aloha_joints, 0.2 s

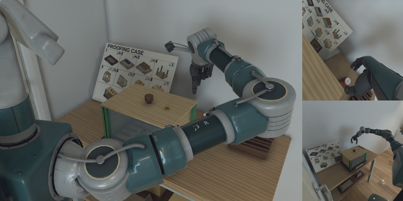R joints 118 63 -107 93 83 -67 36, 606 -312 234, -1 1 -100, 100 -6 -1, 56, tips 15 11 125, 24 82 126, 6 82 125, -10 40 65, -21 39 59. Torso joints 609. Base. Camera -279 -318 662, 86 17 -49, 19 -98 -1
[2.067, 1.091, -1.872, 1.629, 1.442, -1.170, 0.633, 0.58, 0.015, 0.011, 0.125, 0.024, 0.082, 0.126, 0.006, 0.082, 0.125, -0.010, 0.040, 0.065, -0.021, 0.039, 0.059, 0.609, 0.000, 0.000, 0.000]

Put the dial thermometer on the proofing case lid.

[1.984, 1.098, -1.902, 1.562, 1.329, -1.112, 0.748, 0.59, 0.015, 0.012, 0.125, 0.024, 0.082, 0.126, 0.006, 0.082, 0.125, -0.010, 0.040, 0.065, -0.021, 0.039, 0.059, 0.609, 0.000, 0.000, 0.000]
